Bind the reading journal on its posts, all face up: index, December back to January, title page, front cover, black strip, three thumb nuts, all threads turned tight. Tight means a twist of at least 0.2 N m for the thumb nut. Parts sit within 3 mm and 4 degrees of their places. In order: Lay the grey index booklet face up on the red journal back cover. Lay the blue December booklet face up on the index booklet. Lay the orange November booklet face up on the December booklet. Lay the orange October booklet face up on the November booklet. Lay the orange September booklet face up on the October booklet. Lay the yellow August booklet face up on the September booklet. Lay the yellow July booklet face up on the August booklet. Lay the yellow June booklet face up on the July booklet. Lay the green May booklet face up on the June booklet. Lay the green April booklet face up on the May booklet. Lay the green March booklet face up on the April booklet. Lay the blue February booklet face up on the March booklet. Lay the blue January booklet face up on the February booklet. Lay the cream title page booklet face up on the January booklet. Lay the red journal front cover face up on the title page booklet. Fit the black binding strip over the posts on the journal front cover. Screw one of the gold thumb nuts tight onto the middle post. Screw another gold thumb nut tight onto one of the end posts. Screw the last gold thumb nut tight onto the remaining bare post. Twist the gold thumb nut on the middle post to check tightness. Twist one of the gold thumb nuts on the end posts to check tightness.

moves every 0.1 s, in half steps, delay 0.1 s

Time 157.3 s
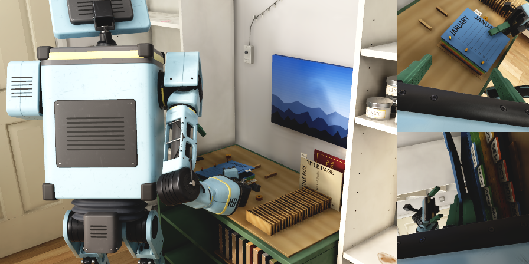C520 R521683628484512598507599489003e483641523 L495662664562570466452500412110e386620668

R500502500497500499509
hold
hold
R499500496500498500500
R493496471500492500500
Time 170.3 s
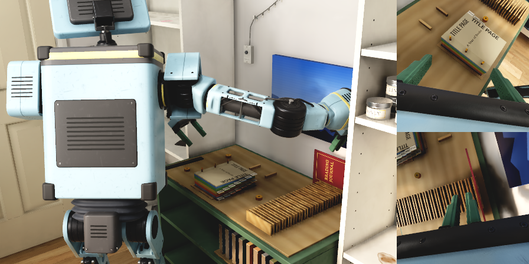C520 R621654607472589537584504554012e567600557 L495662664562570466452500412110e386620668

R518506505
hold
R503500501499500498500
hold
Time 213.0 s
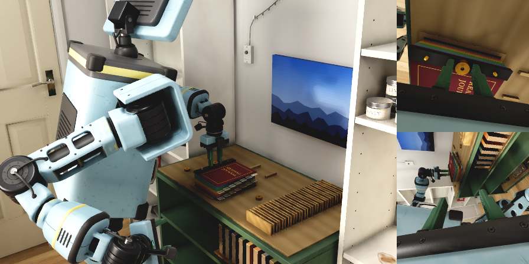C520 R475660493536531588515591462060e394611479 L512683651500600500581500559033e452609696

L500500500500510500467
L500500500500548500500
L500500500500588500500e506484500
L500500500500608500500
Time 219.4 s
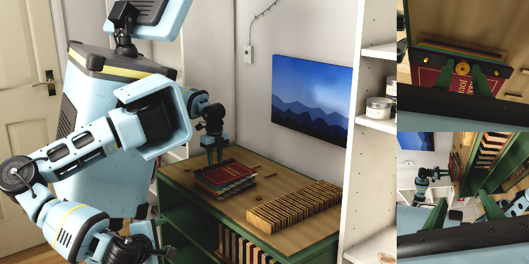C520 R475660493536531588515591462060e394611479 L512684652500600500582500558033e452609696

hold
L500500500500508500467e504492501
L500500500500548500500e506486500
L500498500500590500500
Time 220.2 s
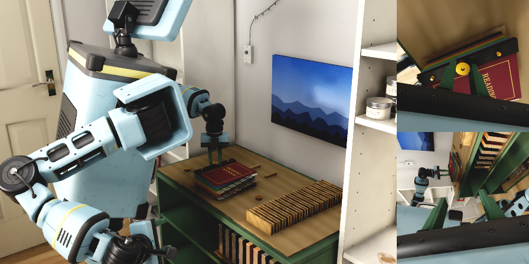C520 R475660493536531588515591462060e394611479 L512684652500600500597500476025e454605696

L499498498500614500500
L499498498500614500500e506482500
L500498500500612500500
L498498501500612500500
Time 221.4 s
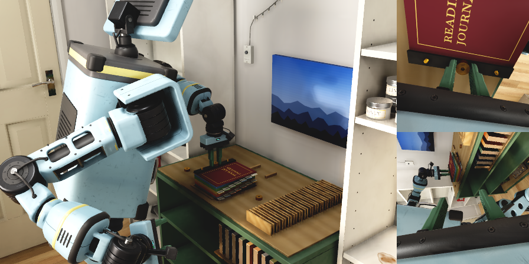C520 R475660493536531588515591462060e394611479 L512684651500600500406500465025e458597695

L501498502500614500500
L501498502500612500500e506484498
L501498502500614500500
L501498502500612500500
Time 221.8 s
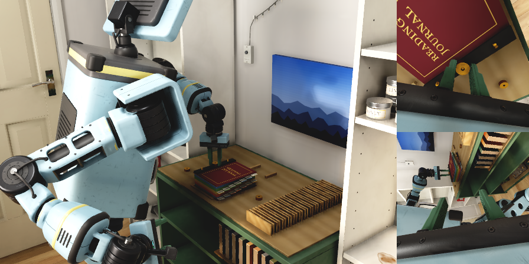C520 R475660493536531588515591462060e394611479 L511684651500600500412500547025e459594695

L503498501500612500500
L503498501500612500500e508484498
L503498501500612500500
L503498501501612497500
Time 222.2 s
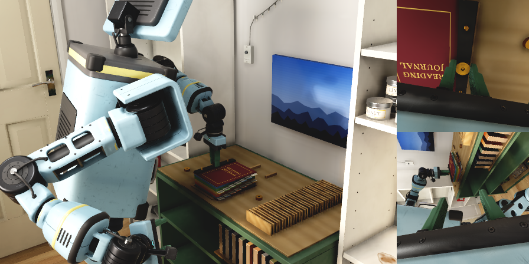C520 R475660493536531588515591462060e394611479 L511684651499600500487500599025e460592694

L503498501499614498500
L502498499500606500500e507486496
L502496499500564500500
L502496499500524500500
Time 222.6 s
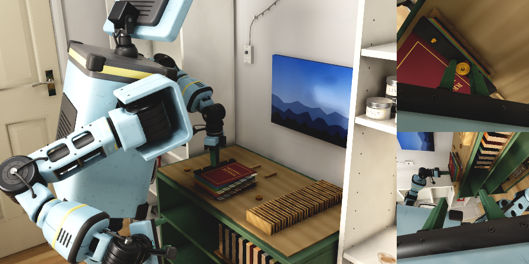C520 R475660493536531588515591462060e394611479 L511684652500600500552500586025e461590694

hold
hold
L502498499500472500510
L502498499500442500508
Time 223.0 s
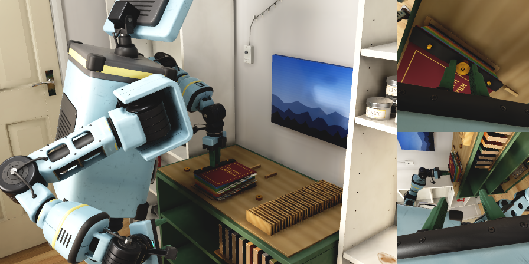C520 R475660493536531588515591462060e394611479 L511684652499600500553500585025e461590694

L502500499500414500500
L498502501500394500500
L498502501500384500500e495508504
L497500499500384500500
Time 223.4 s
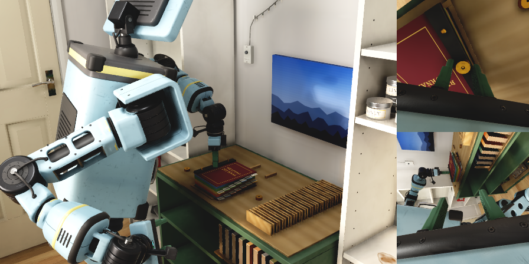C520 R475660493536531588515591462060e394611479 L512684652500600500488500599033e460592695

L499500498500384500500
L500500500500384500500
L501500502500384500500e496508501
L498500501500384500500
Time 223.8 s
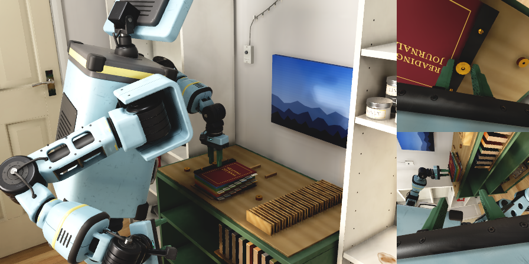C520 R475660493536531588515591462060e394611479 L512684651500600500416500555033e459595695

L500500500500382500500
L500502500500384500500
L500500500500386500500e494508502
L500500500500384500500
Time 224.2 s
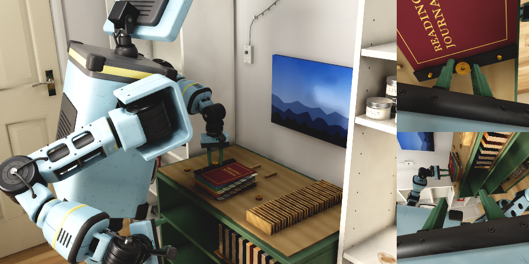C520 R475660493536531588515591462060e394611479 L512684652500600500408500461033e458597695

L500500500500384500500
L500502500500384500500e494510502
L500498500500382500500
L500498500500384500500
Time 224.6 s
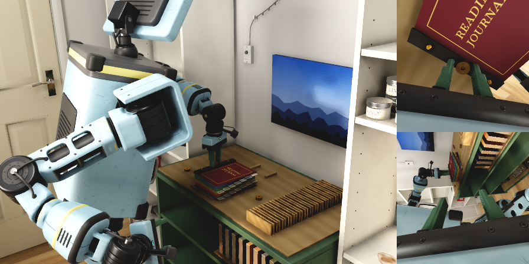C520 R475660493536531588515591462060e394611479 L512684652500600500471500404033e456600696

L500502500500384500500
L500500500500384500500e496510501
L498500501500384500500
L500500500500384500500
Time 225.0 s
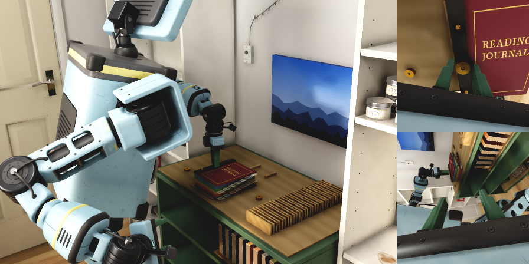C520 R475660493536531588515591462060e394611479 L512684651500600500555500416033e455603696

L500500500500384500500
L500500500501386502500e497512499
L500500500501386502500
L500500500500384500500
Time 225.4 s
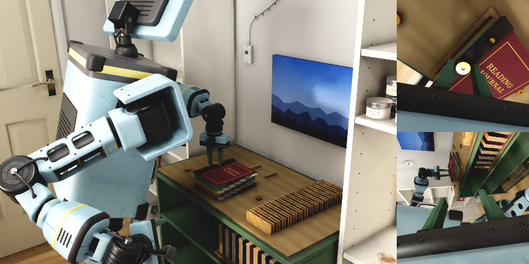C520 R475660493536531588515591462060e394611479 L512684652500600500597500477033e454606696

L500500500500384500500e494514500
L500500500500392500500
L500500500500434500500
L500500500500476500500
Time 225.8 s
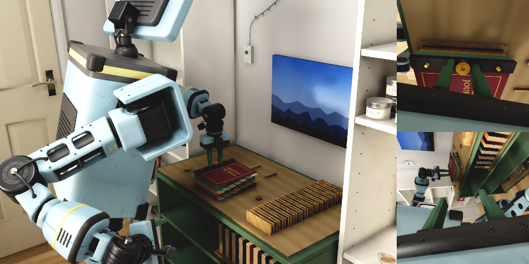C520 R475660493536531588515591462060e394611479 L512684652500600500583500556033e452609696

hold
hold
L500500500500548500467
L500500500500594500500e508484499
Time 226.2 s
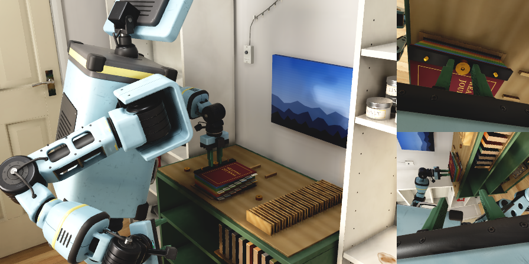C520 R475660493536531588515591462060e394611479 L512684652500600500584500554033e452609696

L499500498500610500500
L499500498500612500500
L499500498500614500500
L499500498500612500500e508482499
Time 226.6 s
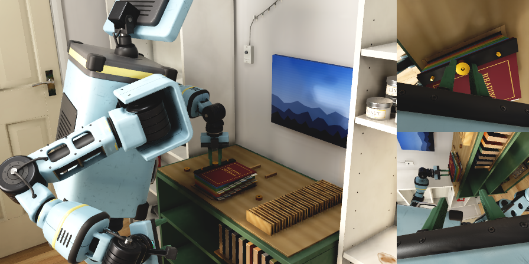C520 R475660493536531588515591462060e394611479 L512684652500600500594500465025e454605696

L499500498500612500500
L497500499500614500500
L497500499500612500500e506484500
L497500499500614500500
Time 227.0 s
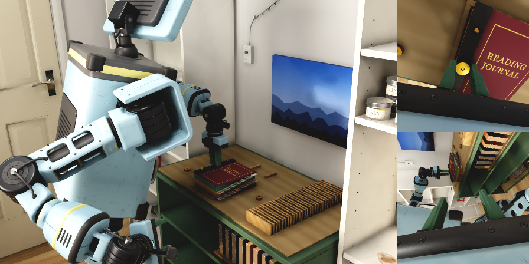C520 R475660493536531588515591462060e394611479 L512684652500600500536500407025e456602696

L497500499500614500500
L498500501500612500500
L498500501500614500500e504484501
L498500501500612500500
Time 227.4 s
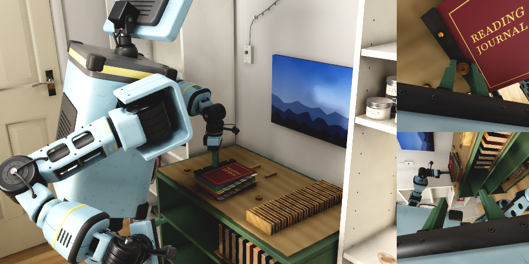C520 R475660493536531588515591462060e394611479 L512684651500600500464500407025e457599696

L498500501500614500500
L499500503500614500500
L499498503500612500500e506484498
L499498503500614500500
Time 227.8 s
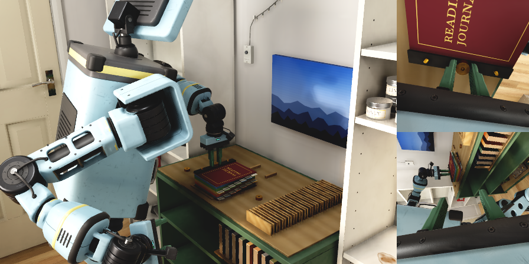C520 R475660493536531588515591462060e394611479 L512684651500600500406500466025e458597695

L499498503500614500500
L501498502500612500500e506486498
L501498502500612500500
L501498502500612500500
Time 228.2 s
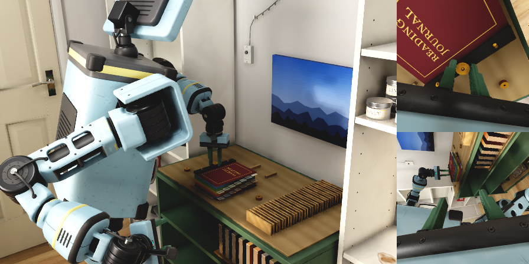C520 R475660493536531588515591462060e394611479 L511684651500600500417500556025e459594695

L501498502500614500500e506486498
L503498501500614500500
L503498501500612500500
L503498501499612498500
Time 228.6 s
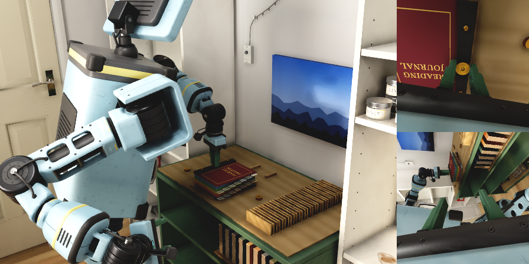C520 R475660493536531588515591462060e394611479 L511684651499600500477500597025e460592694

L503498501499614498500e505486496
L502498499500606500500
L502498499500566500500
L502498499499524498500
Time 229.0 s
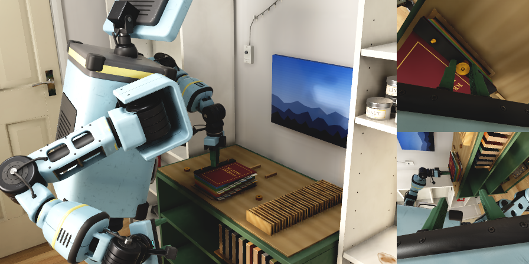C520 R475660493536531588515591462060e394611479 L511684652499600500554500584025e461590694

hold
hold
L502498499500472500510
L502500499500442500508
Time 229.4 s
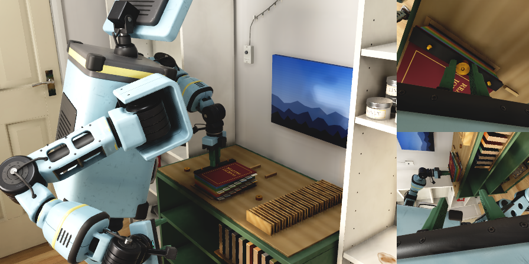C520 R475660493536531588515591462060e394611479 L511684652500600500554500584025e461590694

L500502500500414500500
L500502500500394500500e497506503
L498500501500386500500
L499500498500384500500
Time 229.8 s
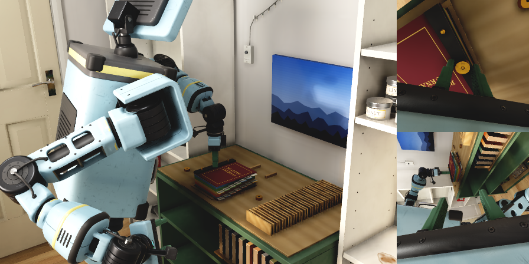C520 R475660493536531588515591462060e394611479 L512684652500600500477500597033e460592694

L500500500500384500500
L500500500500384500500e494508502
L500500500500384500500
L500502500500384500500
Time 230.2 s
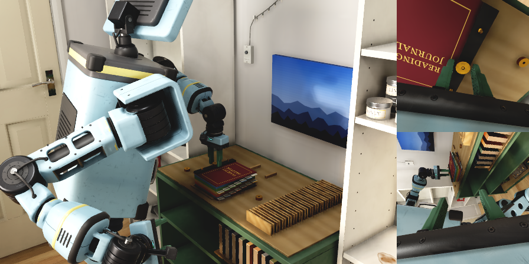C520 R475660493536531588515591462060e394611479 L512684651500600500416500555033e459594695

L498502501500384500500
L500500500500384500500e495506504
L500500500500384500500
L500498500500384500500
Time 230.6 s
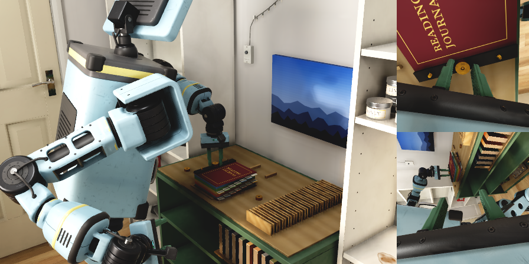C520 R475660493536531588515591462060e394611479 L512684651500600500408500461033e458597695

L500498500500384500500
L500500500500384500500e496510501
L500502500500384500500
L500500500500384500500
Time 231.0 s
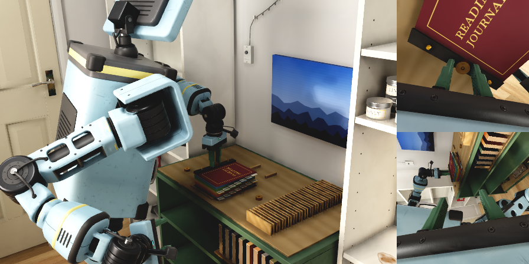C520 R475660493536531588515591462060e394611479 L512684652500600500460500408033e456600696

L500500500500384500500
L500500500500384500500e496510499
L498502501500384500500
L500500500500384500500
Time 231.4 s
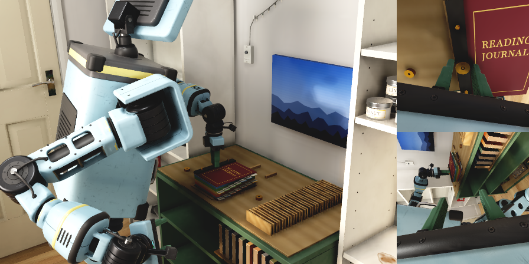C520 R475660493536531588515591462060e394611479 L512684652501600500555500416033e455603696

L500500500501384502500
L500500500501384502500e497510499
L500500500500386500500
L500500500500384500500
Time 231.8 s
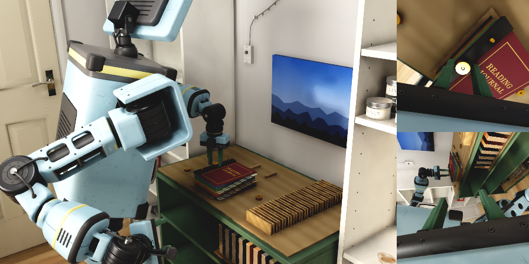C520 R475660493536531588515591462060e394611479 L512684652500600500599500487033e454606696

L500500500500382500500
L500500500500392500500e496512499
L500500500500432500500
L500500500500478500500
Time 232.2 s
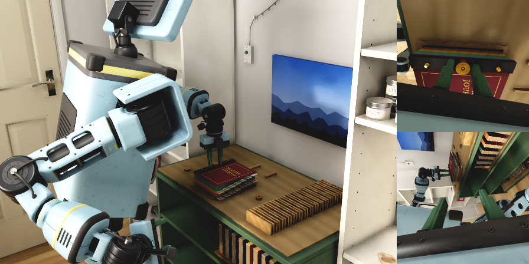C520 R475660493536531588515591462060e394611479 L512684652500600500582500557033e452609696

hold
L500500500500500500500
hold
L500500500500508500467
L500500500500548500500
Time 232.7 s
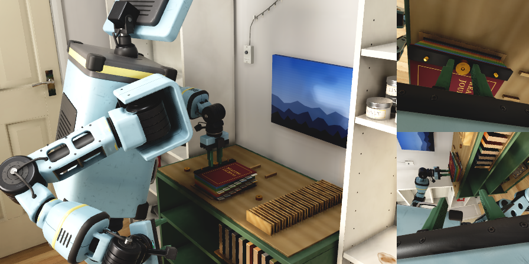C520 R475660493536531588515591462060e394611479 L512684652500600500582500558033e452609696

L500500500500590500500
L499500498500610500500e509482501
L499500498500612500500
L499500498500612500500
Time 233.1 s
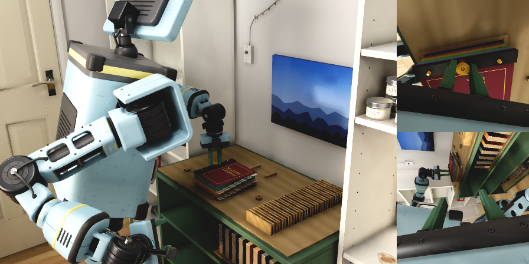C520 R475660493536531588515591462060e394611479 L512684652500600500599500486023e454606696

L499500498500612500500
L499500498500614500500e508482499
L499500498500614500500
L497500499500614500500
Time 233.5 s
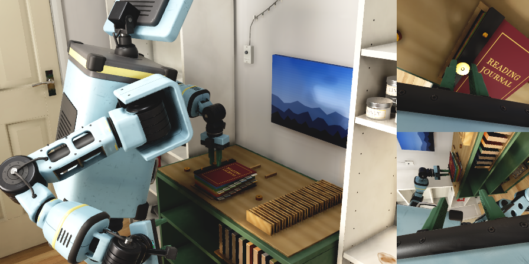C520 R475660493536531588515591462060e394611479 L512684652500600500556500417023e455603696

L497500499500614500500
L498500501500614500500e506482500
L498500501500610500500
L498500501500582500500
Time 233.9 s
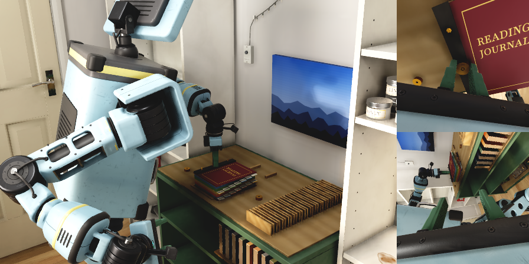C520 R475660493536531588515591462060e394611479 L512684651500600500484500401023e456600696

L498498501500552500500
L500500500500496500500
hold
hold
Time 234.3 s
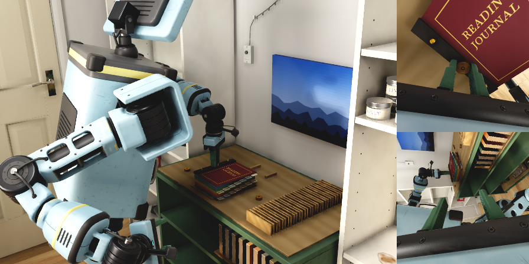C520 R475660493536531588515591462060e394611479 L512684651500600500466500406023e456600696

hold
hold
L500500500500532500500
L500500500500566500500
L500500500500584500500e506486498
